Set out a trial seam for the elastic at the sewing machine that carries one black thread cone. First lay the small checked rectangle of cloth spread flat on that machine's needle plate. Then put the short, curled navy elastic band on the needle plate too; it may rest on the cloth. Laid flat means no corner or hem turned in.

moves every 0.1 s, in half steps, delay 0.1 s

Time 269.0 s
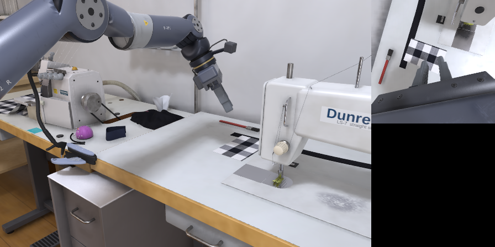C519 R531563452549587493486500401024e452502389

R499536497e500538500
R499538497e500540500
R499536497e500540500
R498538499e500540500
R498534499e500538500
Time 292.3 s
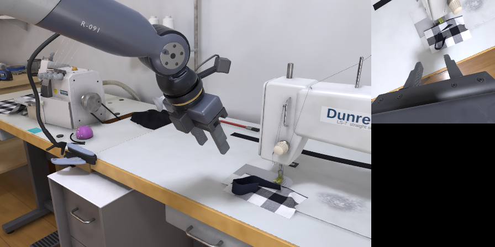C519 R513563393540586533565500424050e427472337

hold
hold
hold
hold
R500500500
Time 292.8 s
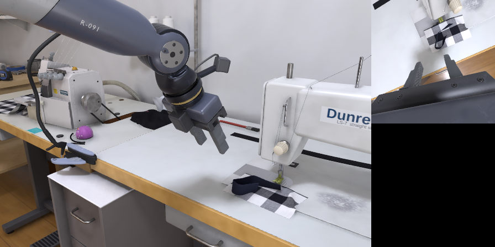C519 R513563393539586533565500424050e428472337

hold
hold
hold
hold
hold
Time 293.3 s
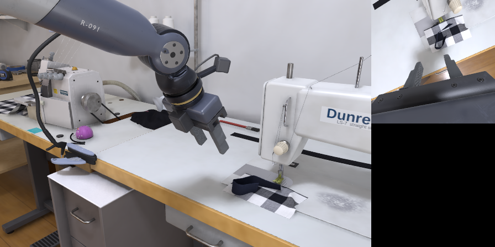C519 R513563393539586533565500424050e428472337

done
